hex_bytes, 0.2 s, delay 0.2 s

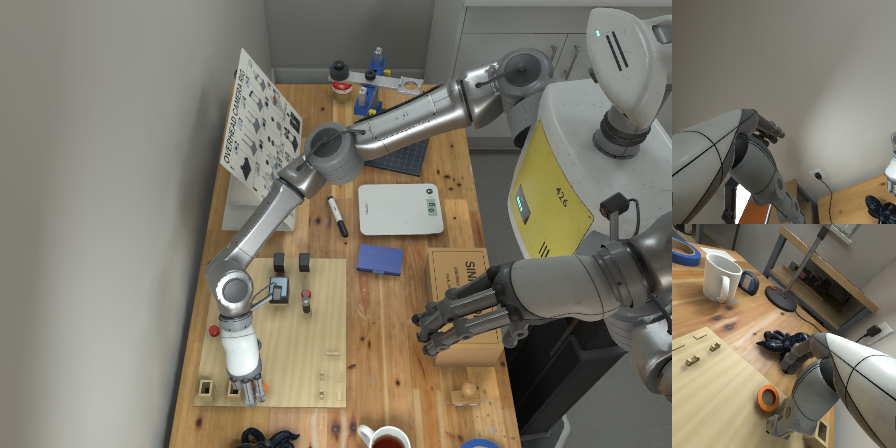R -172 1150 447, 1 100 1, 13 0 -99, 72, tips 11 7 134, 25 96 136, 7 95 135, -11 44 71. L 145 571 276, -48 87 -11, 86 49 15, 104, tips 9 10 133, 25 -112 135, 6 -113 135, -11 -113 131. Base. Camera 1229, 0 81 59, 100 0 0

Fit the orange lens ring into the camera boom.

8017F97FF8008008004C38008008008008008008008008008008008008098037FD800800800000800800800800800800800800800800800800800800800
